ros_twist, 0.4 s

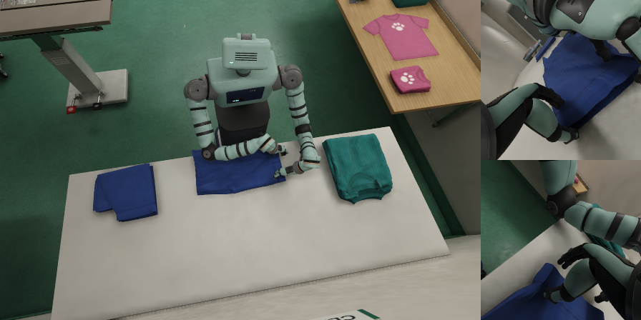R 389 130 30, 0 -7 -100, 4 100 -7, 50, tips 13 8 104, 17 71 105, 4 71 105. L 513 127 31, 0 -7 -100, -3 100 -7, 50, tips 12 -8 104, 17 -71 105, 3 -71 105. Base. Camera 833 -152 1147, -37 7 -93, 18 98 0

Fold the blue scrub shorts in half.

right_twist: {linear: {x: 0.000, y: 0.001, z: -0.035}, angular: {x: 0.00, y: 0.00, z: 0.00}}
right_gripper: {position: 0.050}
right_thumb: {thumb_x: 0.000, thumb_y: 0.000, thumb_z: 0.000}
right_index: {index_x: 0.000, index_y: 0.000, index_z: 0.000}
right_middle: {middle_x: 0.000, middle_y: 0.000, middle_z: 0.000}
left_twist: {linear: {x: 0.000, y: 0.001, z: -0.035}, angular: {x: 0.00, y: 0.00, z: 0.00}}
left_gripper: {position: 0.050}
left_thumb: {thumb_x: 0.000, thumb_y: 0.000, thumb_z: 0.000}
left_index: {index_x: 0.000, index_y: 0.000, index_z: 0.000}
left_middle: {middle_x: 0.000, middle_y: 0.000, middle_z: 0.000}
cmd_vel: {linear: {x: 0.000, y: 0.000}, angular: {z: 0.000}}
